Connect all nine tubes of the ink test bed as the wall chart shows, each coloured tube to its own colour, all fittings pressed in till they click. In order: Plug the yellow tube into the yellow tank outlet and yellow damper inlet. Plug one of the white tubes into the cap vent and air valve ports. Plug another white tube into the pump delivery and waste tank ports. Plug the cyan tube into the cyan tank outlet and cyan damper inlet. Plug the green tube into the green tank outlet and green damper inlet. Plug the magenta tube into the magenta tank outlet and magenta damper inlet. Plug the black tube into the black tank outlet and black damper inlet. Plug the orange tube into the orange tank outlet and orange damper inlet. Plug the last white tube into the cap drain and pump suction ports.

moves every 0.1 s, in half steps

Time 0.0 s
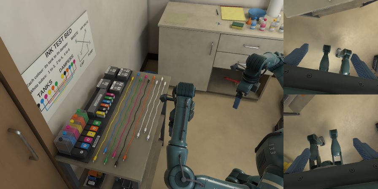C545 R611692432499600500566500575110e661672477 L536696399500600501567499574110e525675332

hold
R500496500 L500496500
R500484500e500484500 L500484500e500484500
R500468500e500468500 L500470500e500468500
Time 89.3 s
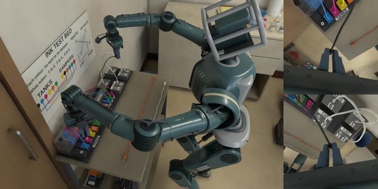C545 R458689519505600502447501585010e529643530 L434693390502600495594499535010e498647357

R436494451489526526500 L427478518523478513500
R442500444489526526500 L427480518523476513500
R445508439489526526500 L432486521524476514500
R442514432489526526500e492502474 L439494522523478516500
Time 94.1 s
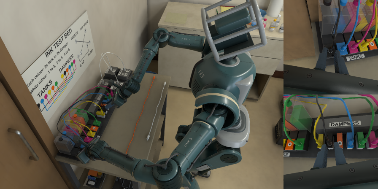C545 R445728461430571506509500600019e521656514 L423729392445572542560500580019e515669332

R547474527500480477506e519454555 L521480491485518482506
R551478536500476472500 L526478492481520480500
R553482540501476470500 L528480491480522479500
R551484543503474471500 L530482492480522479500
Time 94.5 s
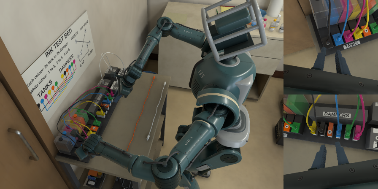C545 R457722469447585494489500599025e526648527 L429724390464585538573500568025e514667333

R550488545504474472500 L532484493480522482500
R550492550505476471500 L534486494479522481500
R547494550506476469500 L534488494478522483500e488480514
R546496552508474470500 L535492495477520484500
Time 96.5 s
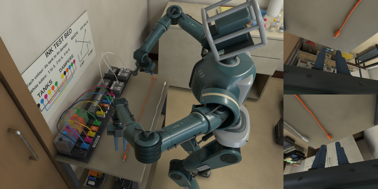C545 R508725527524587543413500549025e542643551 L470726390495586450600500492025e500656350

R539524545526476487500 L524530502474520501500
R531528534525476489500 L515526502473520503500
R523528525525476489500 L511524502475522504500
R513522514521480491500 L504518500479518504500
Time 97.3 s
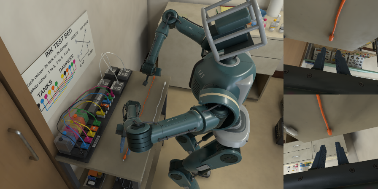C545 R515732534520571568404500528025e536646546 L473733390480571432596500472025e493659362

hold
R498504499500500500492 L500504500500500500492
R497524501e495524501 L495522501
R495542501e491546504 L491540504
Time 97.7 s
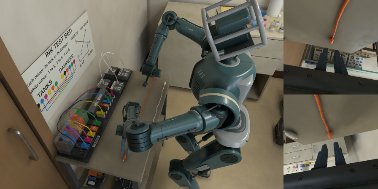C545 R514736534520571568404500528017e536649546 L472736390480570432596500472017e493660362

R494544503e492540502 L494542503
R499534502e492530498 L497534501
R500522500 L500522500
R500512500 L500512500
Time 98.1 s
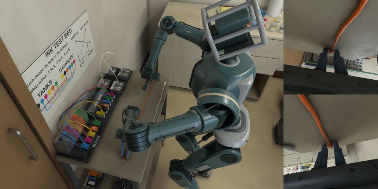C545 R513742535520571568404500528017e534656546 L472743391480570432596500472017e492664365

R500506500
hold
R500502500500500500483 L500502500501500498483
hold
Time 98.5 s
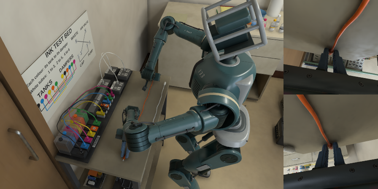C545 R513742535520571568404500528012e534656546 L472743391480571432596500472011e492664365

R500502500
hold
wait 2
R498494499 L500496500500498500500
R498482499497502501500 L500486500503496499500
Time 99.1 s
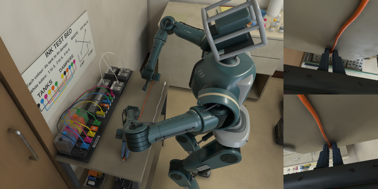C545 R513742535520571568404500528010e534656546 L472743391481571432596500473010e492664365

R494462499489510503500 L497468501511490497500
R490444497483518506500 L494452503518484497500
R484424495479524509500 L490438506523480497500
R475412495476526509500 L485426505524478495500e522460466
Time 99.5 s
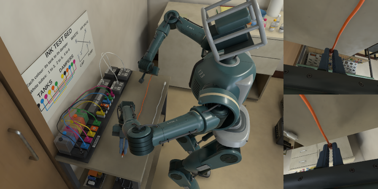C545 R511730534524579557408499539010e540649552 L470733391489579440599501483010e495659358

R464406495476528509500e535456520 L480420507525476496500
R455406495477528512500e526462511 L473418510526476499500
R445412491478526515500e517468503 L466422511526476499500
R437420494479526516500 L461426512525478501500
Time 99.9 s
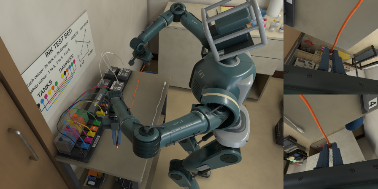C545 R502710532525590536418500557010e547641555 L465715393501590456600500501010e499652353

R425428494481526517500 L452428516526478503500
R419440492481526517500 L446436517526478503500
R410450492483526518500 L440442521526476503500
R405460493482526520500e467498460 L435450520527476506500
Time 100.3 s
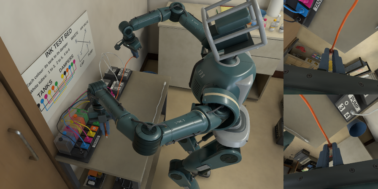C545 R484695531519597517431500573010e543639550 L453700397505597475598499519010e499649354

R402468490483526522500 L430458522526478508500
R402474485484526523500 L424464523525478510500
R403482476487526523500 L422472527525478510500
R406488467489526524500 L424478528524478511500
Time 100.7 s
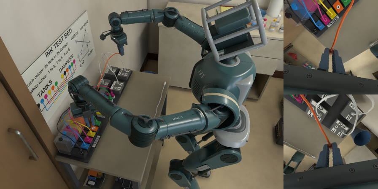C545 R463689528505600502447501585010e534641539 L437692403503600495594499535010e496648361

R415492455489526526500 L425480530524478514500e483498541
R424498447489526526500 L425484533524476514500e486494545
R432506438489526526500 L427488539522476515500e483502550
R436514431491526527500 L430496545521478516500e484510548
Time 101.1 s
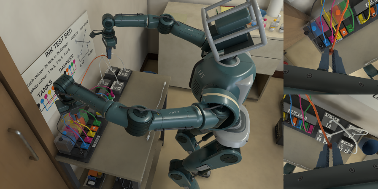C545 R446688516486599494465500594010e527645528 L421688410493599513586499551010e492648372

R436518426494526527500 L437510554522478517500
R438522420494526527500 L445520559522476517500
R440526417496526528500e487510458 L460532562520476518500
R445528415496526528500e488508456 L474542566519478520500
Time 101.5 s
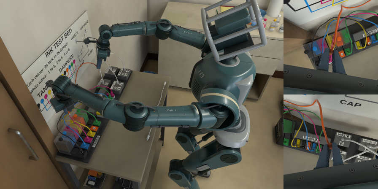C545 R432693500466594495484500599010e524648519 L410692423478594526576500565010e490652378

R452530410497526529500e489510455 L497550558519478520500
R463534407499526530500e489508455 L520554549519478520500
R487536410500524528500e497494468 L548548525519480520500
R510536418501520526500e503480479 L566538501517482519500
